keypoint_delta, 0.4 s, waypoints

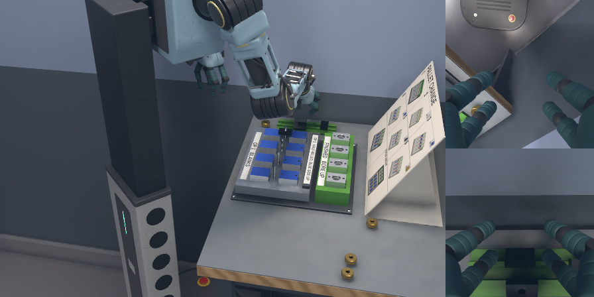R 231 901 1618, 14 80 58, 97 0 -23, 48, tips 19 -32 131, 19 32 131, -19 32 131, -19 -32 131. L -59 818 1608, 0 100 0, -59 0 81, 52, tips 19 34 131, 19 -34 131, -19 -34 131, -19 34 131. Base. Camera 922, -2 55 84, 100 3 0

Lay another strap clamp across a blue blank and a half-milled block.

R500529500496499502505499500t500500500i500501500m500500500r500500500 L500500500503500496497500504i500500500m500500500r500500500 B500500500
